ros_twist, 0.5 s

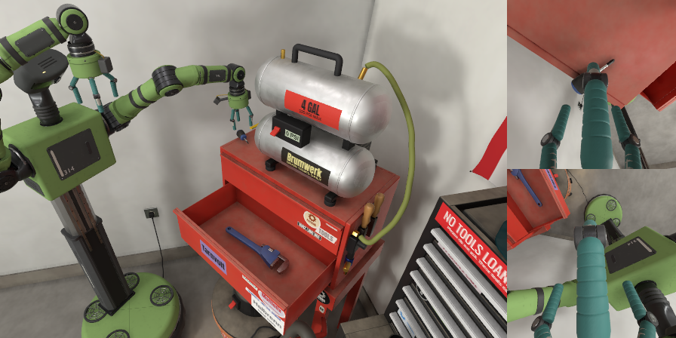R 283 54 704, 0 0 -100, 0 -100 0, 102. L 415 577 434, 5 6 -100, 79 -62 0, 72. Camera 1130 -414 1113, -44 67 -60, 84 55 0

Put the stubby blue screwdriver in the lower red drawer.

right_twist: {linear: {x: 0.000, y: 0.000, z: 0.000}, angular: {x: 0.00, y: 0.00, z: 0.00}}
right_gripper: {position: 0.102}
left_twist: {linear: {x: -0.012, y: 0.013, z: -0.011}, angular: {x: -0.01, y: 0.09, z: -0.01}}
left_gripper: {position: 0.072}
